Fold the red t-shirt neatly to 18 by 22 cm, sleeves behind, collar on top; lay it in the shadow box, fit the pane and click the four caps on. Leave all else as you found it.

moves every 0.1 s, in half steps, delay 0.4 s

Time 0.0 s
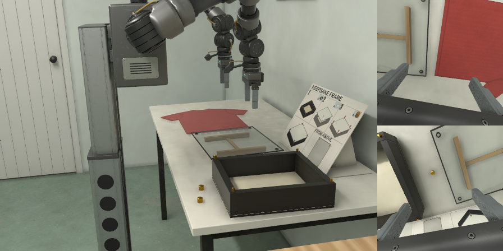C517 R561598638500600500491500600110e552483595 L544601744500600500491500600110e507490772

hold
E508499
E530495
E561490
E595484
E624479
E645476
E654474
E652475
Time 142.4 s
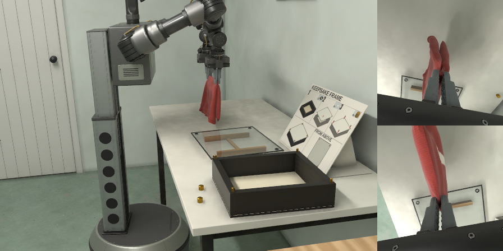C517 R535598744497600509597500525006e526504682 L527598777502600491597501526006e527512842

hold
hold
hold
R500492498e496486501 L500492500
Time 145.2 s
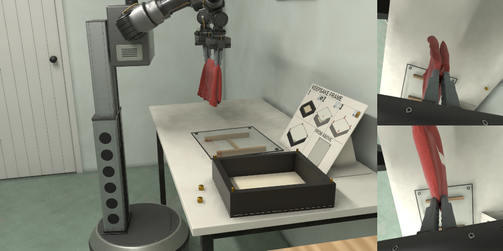C517 R536575744497600508595500532006e526481682 L525575776502600491595501532006e527489841

R495498495 L495498495 B476501458
B469501445
B464502436
R494496498 L494496498 B460503429
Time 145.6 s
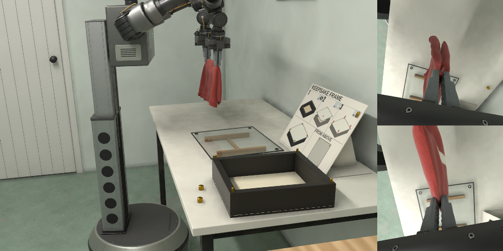C517 R535576742497600508596501529006e523481681 L525576774502600491596501529006e527489839

R498498500 B456503422
L498498500 B456503422
B455503422
B457503424
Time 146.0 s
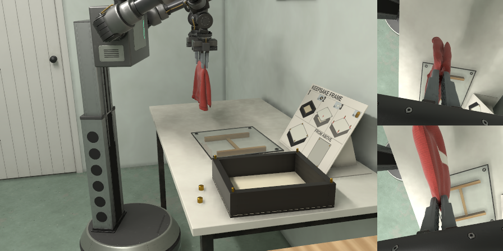C517 R516575724498600509599500514006e499481668 L512575757501600491599501514006e526490824

B460503429
B465502437
B471502450
L506502504 B477501461
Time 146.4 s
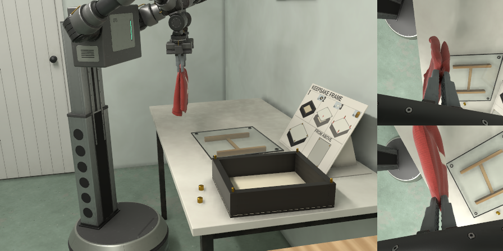C517 R488575706501600509600500491006e459481654 L491575739499600491600501492006e520489801

R508502503 B484501473
B493501488
L505502502 B500500493
B504500487
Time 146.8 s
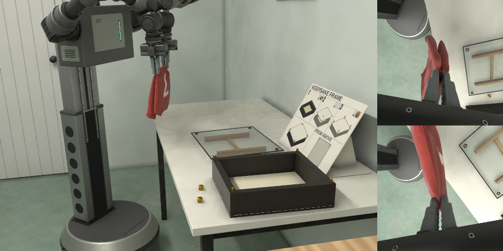C517 R461575696502600509596500473006e418481651 L471575728497600491596500473006e509489781

B507500474
L500500496 B510500460
L494498494 B514500449
B516500439
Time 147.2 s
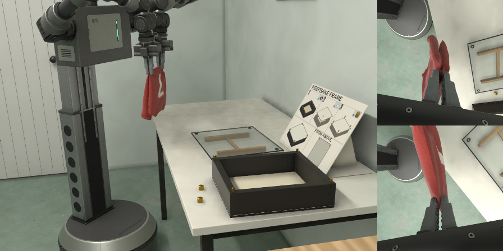C517 R459575695503600509596500470006e415481651 L469575728497600491596500471006e508489779

R498500497 B518499432
L501500497500502500500 B520499426
B521499421
B522499418
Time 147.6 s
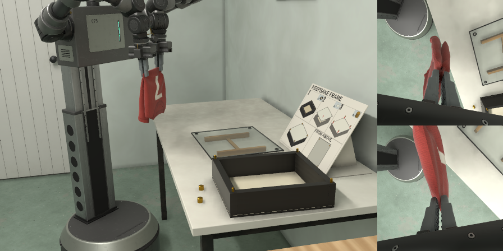C517 R453575683503600508591500460006e405481646 L466575714496600491592500460006e511490764

R496498498 B522499415
B522499416
B521499418
B520499423
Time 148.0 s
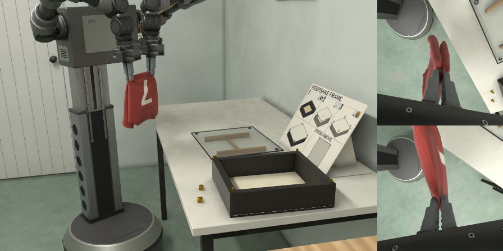C517 R438575663505600507581500441006e385481637 L458575690494600493581501441006e512490731

R501500503 B519499430
B517499439
B514499449
B510500459
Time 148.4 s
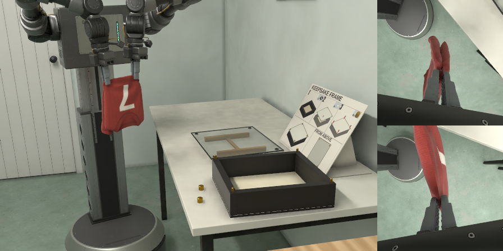C517 R418575646507600506565500424006e359481633 L443575668492600494565501424006e506490695

R503498503 L503498503 B507500472
B504500485
R505498504 B504500495
B509500501
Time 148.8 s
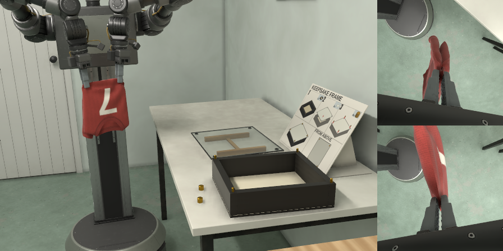C517 R400576636508600505551500414006e337481634 L429575653492600496550501414006e493490665

B518500502
L502502494 B528500501
B536500499
B545500498
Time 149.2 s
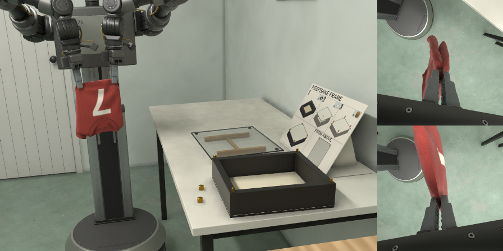C517 R397575635508600504548500412006e335481633 L427575651492600496548500412006e491489660

B552500498
B558500499
L502500501 B564500499
B567500500
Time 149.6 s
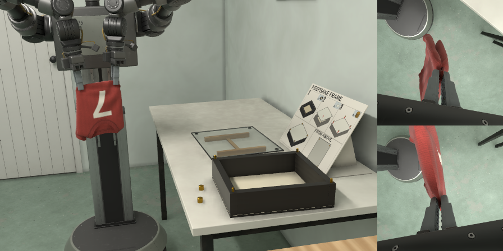C517 R401575620508600504549500413006e338481619 L430575637491600496548500412006e494490646

B570500500
B570500500
B571500500
B568500500
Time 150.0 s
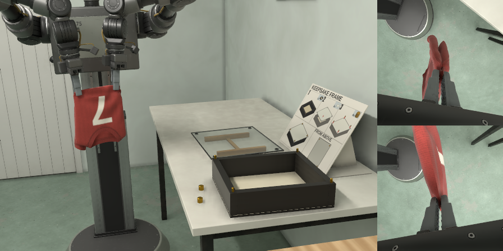C517 R405575599508600504549500413006e341481601 L434575615491600496548500412006e498490628

B565500500
B560500500
B554500500
B547500500
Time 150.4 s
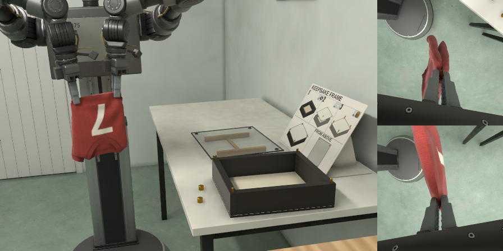C517 R411576566508600505549500413006e348481566 L440575583491600496548501412006e505490593

B539500500
B530500500
B521500500
B511500500
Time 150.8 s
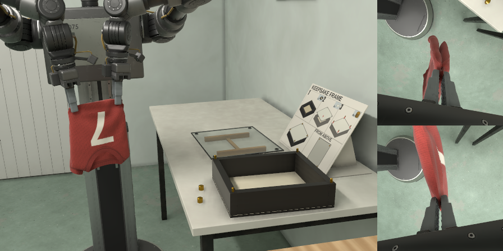C517 R415576546508600505549501413006e352481548 L445575562491600496548501412006e508490575

B504500504
R500496506498500499500 B503500511
B505500520
B508500529
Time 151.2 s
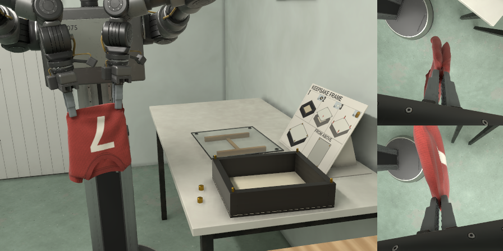C517 R417576534508600505548501412006e354481534 L447575551491600496548501412006e511490561

L506502496500498500500 B512500538
B515500547
B517501554
B519501561
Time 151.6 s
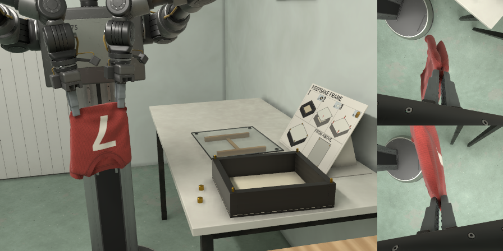C517 R422575534508600504553499415006e360481530 L451575552492600495552500415006e515489564

R503498504 B522501567
L503500502 B524501572
B525502578
B526502581
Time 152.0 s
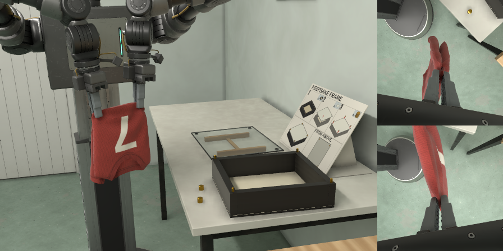C517 R442575530507600506565500424006e381481517 L467575552493600494565500424006e528489574

R502500501500498500500 B527502584
B527502584
B528502586
B528502586
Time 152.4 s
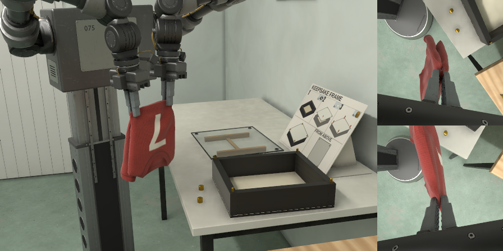C517 R467575529506600507578500438006e404481506 L488575556494600493578500438006e541489586

B527502584
B526502582
R499498503 B525502576
B524502573
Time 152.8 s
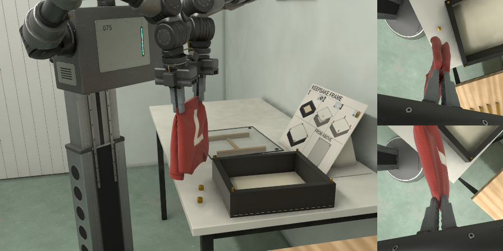C517 R501575537504600508592500462006e452481497 L514575568496600491592500461006e559490615

B521502566
B519501559
B517501551
B515501545
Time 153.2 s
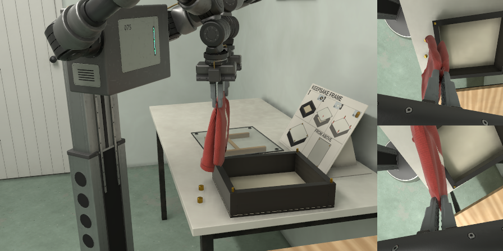C517 R525575548502600509598500481006e480481499 L531575581498600491598500480006e565490634

R498500498 B511501537
R498500498 L498498498 B508501527
B505501517
R493498497500502500500 L495498497
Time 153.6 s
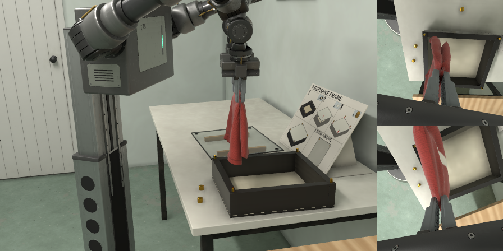C517 R543575562500600509600500499006e512481507 L544575596499600491600500498006e567490656

hold
hold
hold
hold
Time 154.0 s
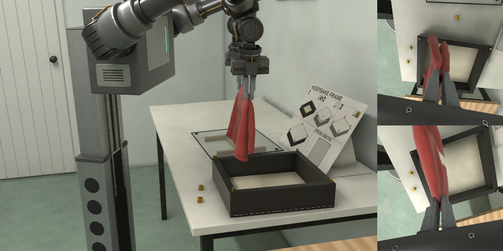C517 R548575567500600509600500504006e520481510 L547575601500600490600500504006e567489662

R502500502
hold
hold
hold
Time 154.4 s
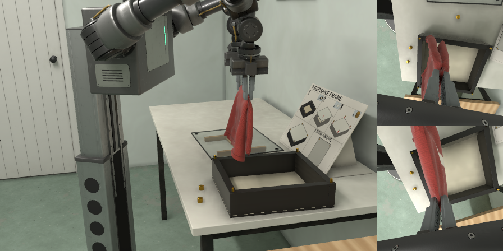C517 R548575566500600509600500503006e520481510 L547575600500600491600500504006e567489662

B500500500
hold
hold
hold
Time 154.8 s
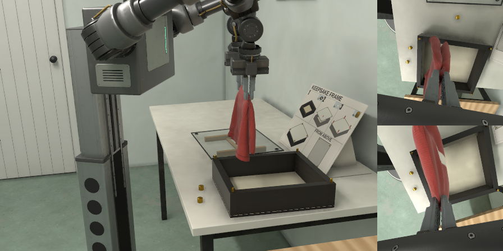C517 R548575566500600509600500503006e520481510 L547575600500600491600500504006e567490662

hold
hold
hold
hold
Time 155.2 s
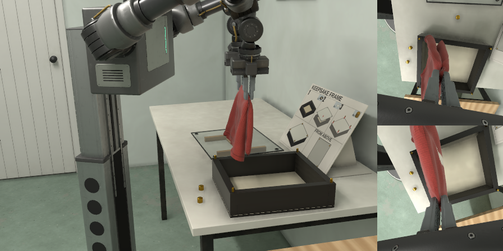C517 R548575567500600509600500503006e520481510 L547575600500600491600500504006e567489662

hold
hold
hold
hold
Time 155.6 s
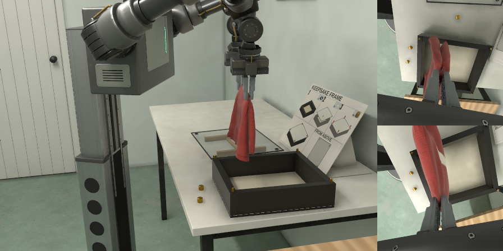C517 R548575566500600509600500503006e520481510 L547575600500600491600500504006e567489662

hold
hold
hold
R504500497 L504500497
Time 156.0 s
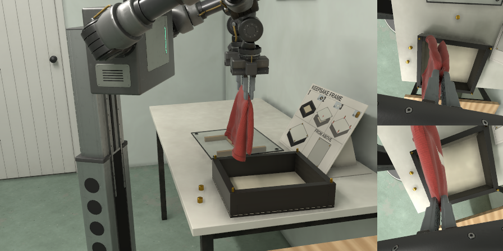C517 R548575566500600509600500503006e520481510 L547575600500600491600500504006e567489662

R509498495500498500500 L509500495e493488493
R517498492 L515500492502498500500e493482495
R523500489500498500500 L519500489e493482495
R526502486500496500500 L522500487500496500500e495490495
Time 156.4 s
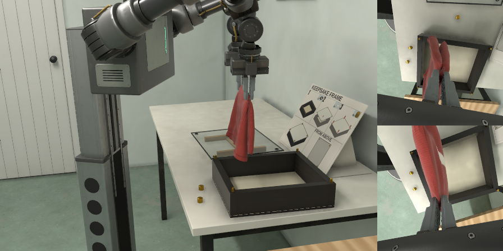C517 R548575566500600509600500503006e520481510 L547575600500600491600500504006e567489662

R530502486 L526500484
R534500485500496500500 L532502484500496498500
R540502483500496498500 L534502483500496498500
R542502482500496498500 L536504483500494500500
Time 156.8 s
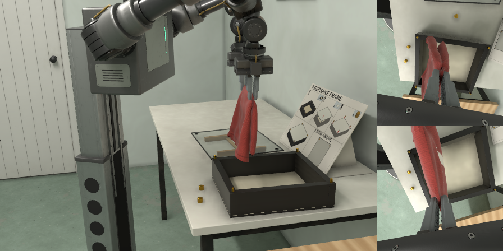C517 R552575564499600509600500505006e520482510 L550575598500600491600500505006e566487660

R544504482500496500500 L538504481
R546504482500496500500 L542504480500496500500
R548506482500496500500 L544504482500496498500
R548508484500496498500 L544506484500494498500
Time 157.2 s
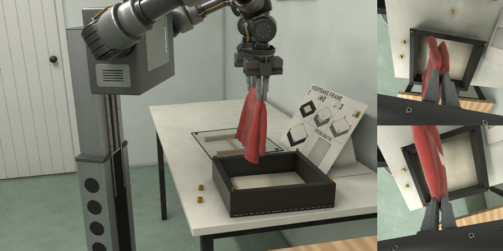C517 R559576561500600509600500508006e521483511 L557576595501600491600500508006e566488659

R549508486 L544508484
R549508486498496500500 L545510486500496500500
R547510488 L545510488
R545512492500498500500 L543510492
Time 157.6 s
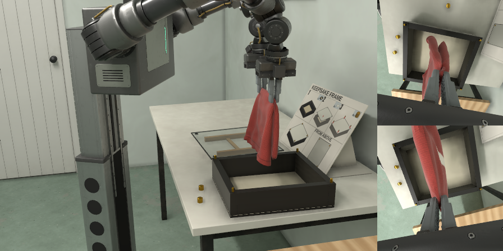C517 R569577558499600509599500510006e523485514 L565577591501600491599500510006e566490656

R546512496 L544512494498498498500
R544514498 L544514496
R544518500 L544518500500498500500e501508492
R545526502 L545526502
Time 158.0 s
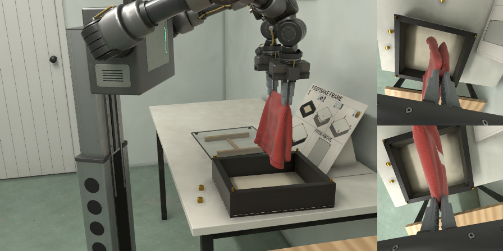C517 R577579556498600509599501512006e526487518 L573579589501600491599500512006e567492654

R545532502 L545532502
R541540503 L541540503e509536493
R539544503 L539542503e509538495
R531544502 L531544502e509540493
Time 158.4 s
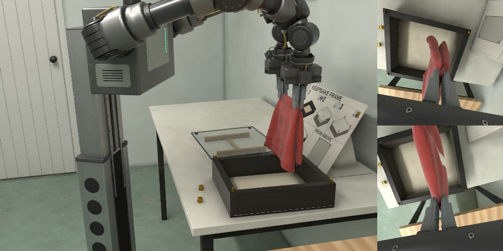C517 R586582555499600509599500512006e531493526 L582582589501600491599500513006e567494652

R522542501 L522542501e505530493
R516540500 L514540500e505530493
R510538501 L510538501e503526496
R508538499 L508536501
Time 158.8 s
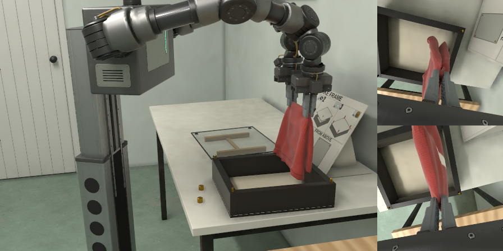C517 R594591556498600509599500512006e534502534 L590590589501600491599501513006e569501650

R506536501 L506536501
R506534501e507536507 L506534499
R504530501 L504530501
R502528500 L500528502
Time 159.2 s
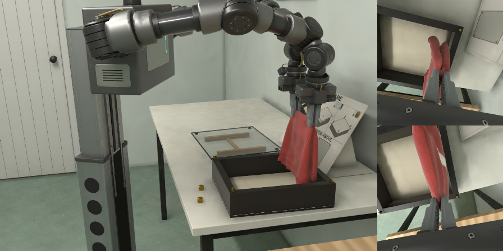C517 R596597556499600509599500512006e536507537 L592597589501600491599500513006e569505649

R500524500 L500522502
R500518500 L500518500
R500512500 L500514500
R500508500
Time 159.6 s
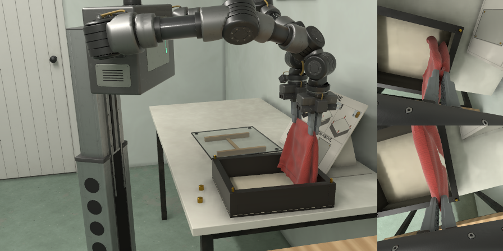C517 R597605556499600509599500512006e537515539 L593604590501600491599500512006e570511648

L500502500
hold
hold
hold
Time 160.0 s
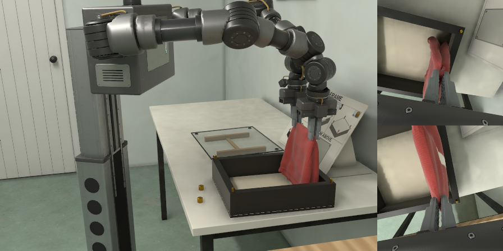C517 R598607556499600509599500512006e537517539 L593607590501600491599500513006e570513648

R500498500
hold
hold
hold
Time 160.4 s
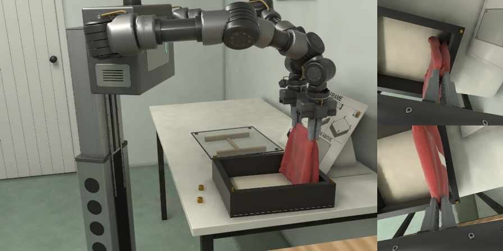C517 R597608556499600509599500512006e537517539 L593607590501600491599500513006e570513648

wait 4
R504500501 L504502501
R508502503500498500500 L508504501
R512506502 L512506502
R512510502 L512508502
R510512501 L510512503
R506514501 L506516499500500498500
